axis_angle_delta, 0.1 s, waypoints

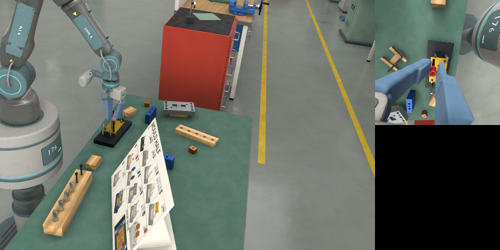R 377 106 121, -3 1 -100, -98 22 3, 15. Base. Camera 906 -1093 924, -14 83 -53, 97 23 11

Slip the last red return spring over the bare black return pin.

position: 0.0 -0.1 -0.9; rotation: 0.67 -0.05 0.74 0.3; gripper: 0.0
base: 0.0 0.0 0.0
